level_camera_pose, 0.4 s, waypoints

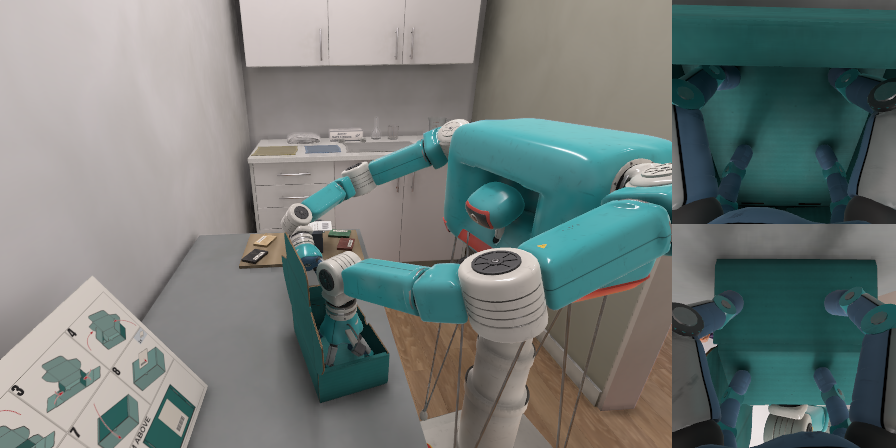R -59 496 725, 25 59 -77, 81 -56 -17, 80, tips 0 -47 123, 47 0 123, 0 47 123, -51 0 123. L 4 559 572, 0 100 0, -42 0 -91, 85, tips 0 50 123, 49 0 123, 0 -49 123, -49 0 123. Base. Camera 1374, -1 40 92, 100 1 0
R485624431525559423581444483080t500500500i500500500m500500500r500500500 L501640393500600500458500409085t500500500i500500500m500500500r500500500 B500500500

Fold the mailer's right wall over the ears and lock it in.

R487624424521573435584452474080m500501500r504500500 L501643393500600500458500409086i490500500m500500501r509500501
